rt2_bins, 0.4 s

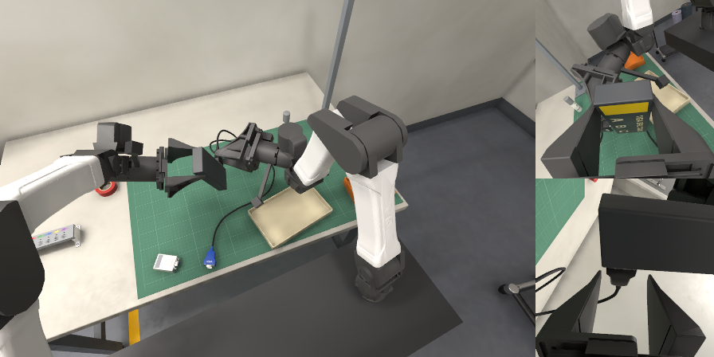R 481 -106 935, 70 72 -5, -21 27 94, 56. L 422 -43 1014, -20 -93 -30, -91 29 -30, 60. Camera 19 -29 1495, 52 -23 -82, -41 -91 0

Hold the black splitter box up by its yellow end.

0 128 115 134 104 122 131 45 131 128 129 144 118 130 86
